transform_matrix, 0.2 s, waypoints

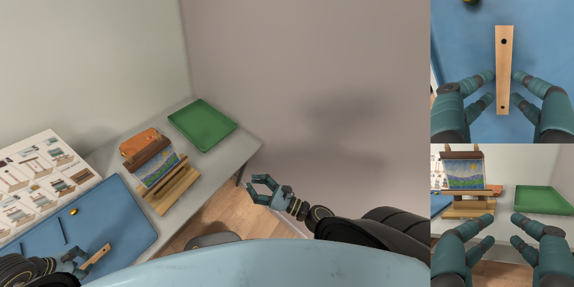R 296 -184 166, 71 67 -21, 68 -73 0, 22, tips 19 -19 131, 19 19 131, -19 19 131, -19 -19 131. L 153 456 41, 0 0 -100, 81 59 0, 25, tips 19 22 130, 19 -19 129, -19 -19 129, -19 20 129. Base. Camera 122 -11 696, 58 -10 -81, -17 -99 0
right matrix: 0.157 0.683 0.713 0.296 0.145 -0.730 0.668 -0.184 0.977 -0.002 -0.214 0.166; gripper: 0.022; thumb: 0.019 -0.019 0.131; index: 0.019 0.019 0.131; middle: -0.019 0.019 0.131; ring: -0.019 -0.019 0.131
left matrix: -0.591 0.807 0.000 0.153 0.807 0.591 -0.003 0.456 -0.003 -0.002 -1.000 0.041; gripper: 0.025; thumb: 0.019 0.022 0.130; index: 0.019 -0.019 0.129; middle: -0.019 -0.019 0.129; ring: -0.019 0.020 0.129
base: 0.000 0.000 0.000

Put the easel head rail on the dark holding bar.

right matrix: 0.158 0.683 0.713 0.296 0.145 -0.730 0.668 -0.184 0.977 -0.002 -0.214 0.166; index: 0.019 0.019 0.132; middle: -0.019 0.020 0.130
left matrix: -0.593 0.805 0.000 0.153 0.805 0.593 -0.004 0.456 -0.003 -0.002 -1.000 0.027; gripper: 0.036; thumb: 0.019 0.026 0.131; index: 0.019 -0.026 0.131; middle: -0.019 -0.026 0.131; ring: -0.019 0.026 0.131
base: 0.000 0.000 0.001
